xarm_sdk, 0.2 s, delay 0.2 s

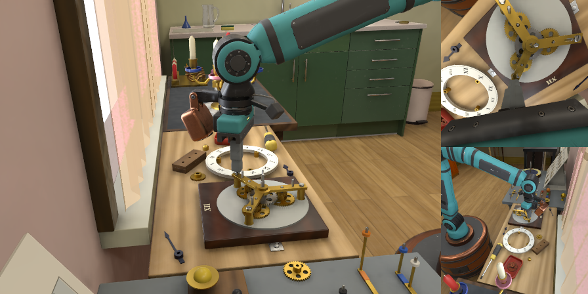R 701 213 75, 0 0 -100, 6 100 0, 0. Camera 548 897 417, 24 -89 -39, -97 -25 -3
arm.set_servo_cartesian([700.6, 213.1, 75.2, -179.8, -0.1, 176.4])
arm.set_gripper_position(0)

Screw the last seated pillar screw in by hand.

arm.set_servo_cartesian([699.8, 212.9, 75.4, -180.1, -0.2, 233.0])
arm.set_gripper_position(4)
